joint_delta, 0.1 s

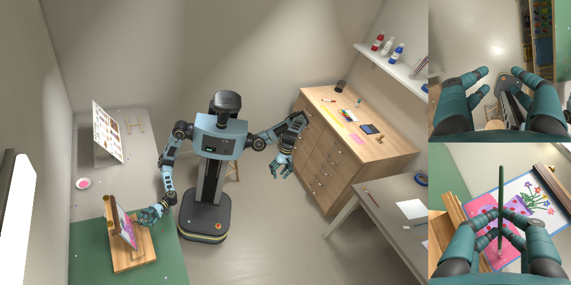R joints 6 19 -18 102 -66 -52 110, 600 -331 201, 85 -52 7, -32 -42 85, 1, tips 19 -7 131, 19 10 131, -19 9 130, -19 -8 130. L joints 32 131 4 119 -46 87 -50, 340 337 455, 31 0 -95, 26 -96 9, 36, tips 19 26 131, 19 -26 131, -19 -26 131, -19 26 131. Torso joints 699. Base. Camera 1331 -36 1589, -71 1 -70, -11 99 12

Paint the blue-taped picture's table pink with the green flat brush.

R533482489459489503505499t500525485i499462471m499462471r499537470 L500500500500500500500501t500500500i500499500m500500500r500500500 B500500500
